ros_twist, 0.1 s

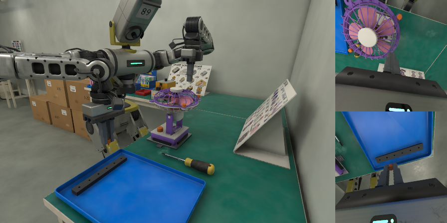R 336 -334 115, 0 0 -100, 6 -100 0, 12. L 388 52 269, -1 0 -100, -15 99 1, 0. Base. Camera 769 -602 375, -57 75 -33, 79 61 3

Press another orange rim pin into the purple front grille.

right_twist: {linear: {x: -0.030, y: 0.169, z: 0.119}, angular: {x: -0.01, y: -0.01, z: 0.64}}
right_gripper: {position: 0.000}
left_twist: {linear: {x: 0.168, y: 0.019, z: -0.074}, angular: {x: -0.01, y: 0.03, z: 0.17}}
left_gripper: {position: 0.000}
cmd_vel: {linear: {x: 0.000, y: 0.000}, angular: {z: 0.00}}
